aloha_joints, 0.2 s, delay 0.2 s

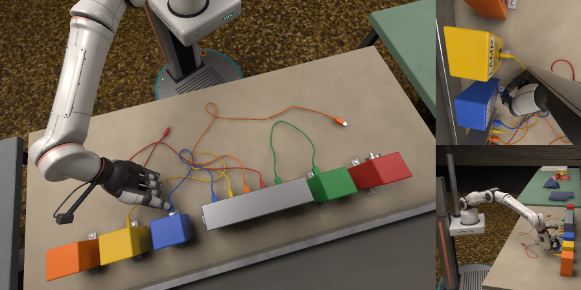R joints 52 63 44 7 87 53, 682 -489 882, 73 57 -38, -26 -27 -93, 0, tips 34 74 169, 32 102 183, 9 62 105, -14 57 94, -30 56 85. Torso joints 479. Base. Camera 815 -380 1510, -29 16 -94, 60 80 -4
[0.907, 1.104, 0.772, 0.126, 1.513, 0.927, 0.00, 0.034, 0.074, 0.169, 0.032, 0.102, 0.183, 0.009, 0.062, 0.105, -0.014, 0.057, 0.094, -0.030, 0.056, 0.085, 0.479, 0.000, 0.000, 0.000]

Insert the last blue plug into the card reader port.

[0.917, 1.150, 0.708, 0.146, 1.564, 0.903, 0.00, 0.034, 0.078, 0.167, 0.032, 0.094, 0.182, 0.009, 0.062, 0.105, -0.014, 0.057, 0.094, -0.030, 0.056, 0.084, 0.479, 0.000, 0.000, 0.000]
